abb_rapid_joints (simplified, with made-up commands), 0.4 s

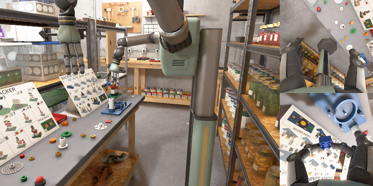R joints 98 80 -106 116 -61 -1 -3, 491 -366 182, 28 22 -93, -62 79 0, 25, tips 0 -24 129, 23 80 144, 0 20 130, -23 81 144. L joints 155 52 -144 107 -84 34 -108, 464 385 398, 0 0 -100, 54 -84 0, 126, tips 0 76 145, 23 -74 147, 0 -74 147, -23 -74 147. Torso joints 813. Base. Camera 154 1133 502, 7 -97 -25, -100 -8 1
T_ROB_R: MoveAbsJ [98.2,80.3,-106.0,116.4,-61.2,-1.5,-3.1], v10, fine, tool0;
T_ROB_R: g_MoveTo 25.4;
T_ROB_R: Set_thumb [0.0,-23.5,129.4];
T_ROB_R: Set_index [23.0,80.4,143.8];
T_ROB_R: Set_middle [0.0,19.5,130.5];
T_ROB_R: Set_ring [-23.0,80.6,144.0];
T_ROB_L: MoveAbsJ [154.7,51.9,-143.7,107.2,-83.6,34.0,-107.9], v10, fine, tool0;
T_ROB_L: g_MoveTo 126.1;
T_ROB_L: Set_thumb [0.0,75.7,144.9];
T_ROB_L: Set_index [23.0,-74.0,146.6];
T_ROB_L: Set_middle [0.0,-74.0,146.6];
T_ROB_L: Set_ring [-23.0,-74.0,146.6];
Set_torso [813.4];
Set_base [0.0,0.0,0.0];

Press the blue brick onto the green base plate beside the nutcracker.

T_ROB_R: MoveAbsJ [98.1,80.1,-106.0,116.4,-61.3,-1.6,-3.0], v80, fine, tool0;
T_ROB_R: g_MoveTo 10.8;
T_ROB_R: Set_thumb [0.0,-20.2,128.0];
T_ROB_R: Set_index [23.0,80.3,144.0];
T_ROB_R: Set_middle [0.0,12.8,127.8];
T_ROB_R: Set_ring [-23.0,80.5,144.1];
T_ROB_L: MoveAbsJ [154.6,52.0,-143.7,107.0,-83.5,33.9,-108.0], v60, fine, tool0;
Set_base [-7.2,-7.8,-2.0];
